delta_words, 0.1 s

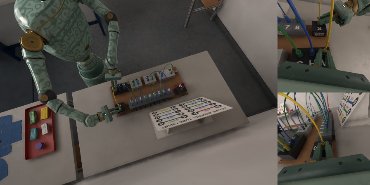R -207 914 196, 83 35 45, 48 0 -88, 12. L -247 915 351, 2 62 -78, -100 0 -2, 12. Base. Camera 1801, -7 94 33, 100 7 0

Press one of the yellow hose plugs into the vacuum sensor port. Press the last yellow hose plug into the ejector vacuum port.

R down 1 tipaway 0 close 12 L right 1 down 1 away 1 tipaway 0 close 12 B500500500
